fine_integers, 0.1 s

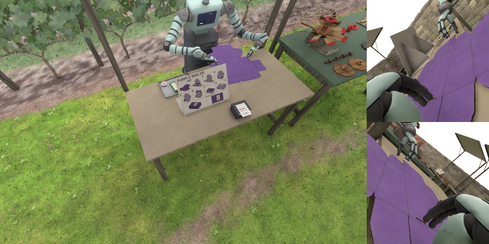R 508 -61 816, 19 33 -93, 47 80 38, 47, tips 13 10 105, 18 69 105, 3 69 105. L 509 319 815, 18 -33 -93, -46 80 -37, 46, tips 13 -10 105, 17 -69 106, 3 -69 105. Base. Camera 1732 -687 1964, -51 13 -85, 29 96 -3
50807,-6091,81641,7792,28898,5663,4678,1291,961,10476,1768,6890,10527,347,6907,10505,50891,31906,81534,-7690,28950,-5643,4628,1289,-1012,10466,1749,-6870,10567,342,-6929,10531,0,0,0

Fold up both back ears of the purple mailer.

50826,-6017,80686,7805,28886,5660,4724,1305,925,10477,1764,6912,10528,342,6918,10500,50834,31683,80664,-7671,28960,-5636,4670,1304,-981,10467,1754,-6863,10566,357,-6872,10528,1,-5,0
